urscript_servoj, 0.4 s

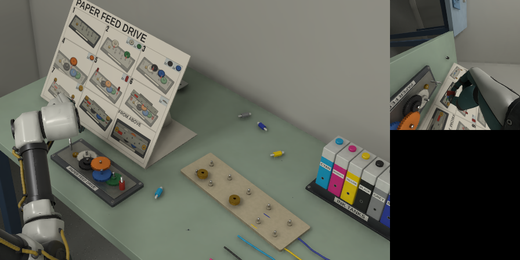R joints 12 25 108 22 -60 -52, 557 -373 98, 51 -49 -71, 71 71 2, 2, tips 15 34 124, 16 58 126, 7 45 63, -10 42 56, -22 41 51. Torso joints 348. Base. Camera -624 -478 1042, 77 -12 -63, -12 -99 5
servoj([0.2099, 0.4446, 1.8873, 0.3866, -1.0422, -0.9023])
rq_move(249)
set_thumb([0.015, 0.034, 0.124])
set_index([0.016, 0.058, 0.126])
set_middle([0.007, 0.045, 0.063])
set_ring([-0.010, 0.042, 0.056])
set_little([-0.022, 0.041, 0.051])
set_torso([0.348])
set_base([0.000, 0.000, 0.0000])

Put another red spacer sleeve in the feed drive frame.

servoj([0.2247, 0.3962, 1.8451, 0.4443, -1.0213, -1.0217])
rq_move(255)
set_thumb([0.017, 0.044, 0.122])
set_index([0.018, 0.048, 0.123])
set_little([-0.021, 0.041, 0.051])
set_base([0.000, 0.000, 0.0002])
